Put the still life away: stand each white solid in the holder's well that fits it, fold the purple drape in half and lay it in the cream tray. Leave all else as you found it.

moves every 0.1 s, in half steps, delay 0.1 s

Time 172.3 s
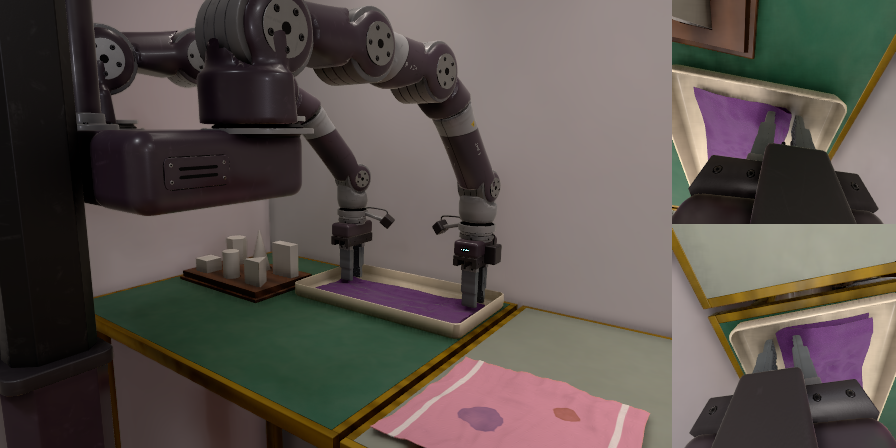C511 R568587488500600500436500423026e533480454 L510587535500600500564500577026e467483505

R502498504 L502498504
R508500511 L508500511
R513494516 L513494516
R514482518 L515482519
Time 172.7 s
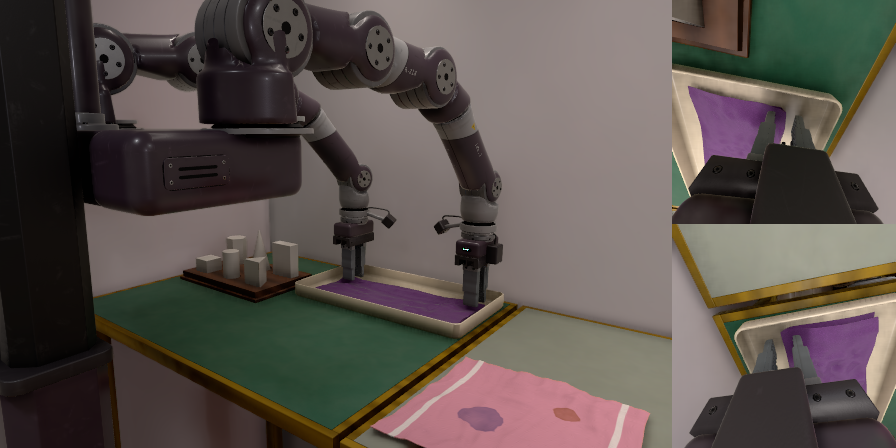C511 R570587490500600500436500423026e532483454 L512587537500600500564500577026e467487505

R508462511 L508462511
R497440499 L497440499
R483420482 L483420482
R470408464 L469408462
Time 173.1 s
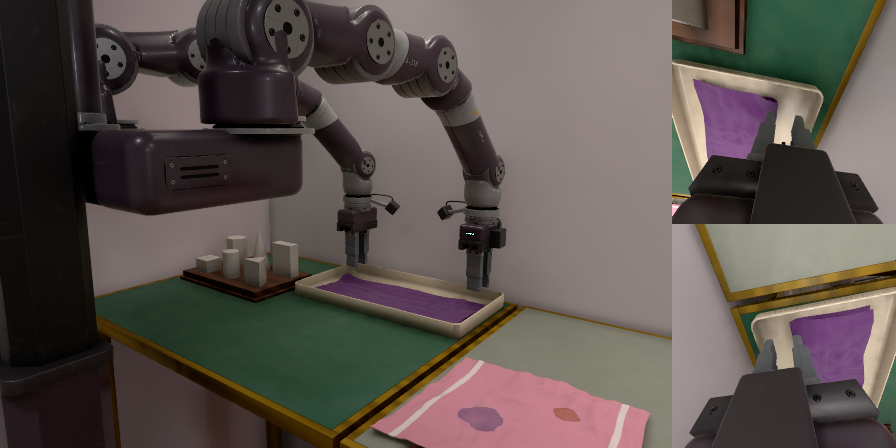C511 R570576491501600500436501423026e532471454 L512576537500600500564500577026e467475505

R455410449 L455410449
R447422438 L445422439
R440438430 L438438431
R432454423 L433454425
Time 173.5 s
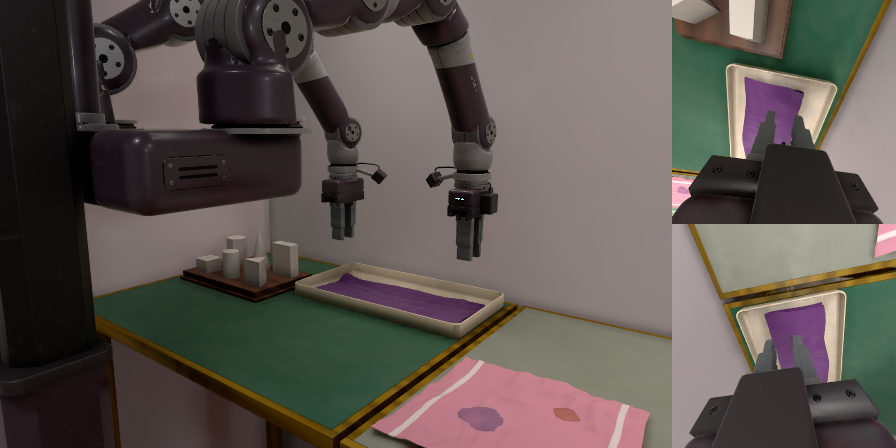C511 R560559478501600501436501423026e529445449 L501559525501600501564499577026e463449499

R431470421 L431470421
R432482423 L432482423
R444490437 L444492437
R460496455 L459496456
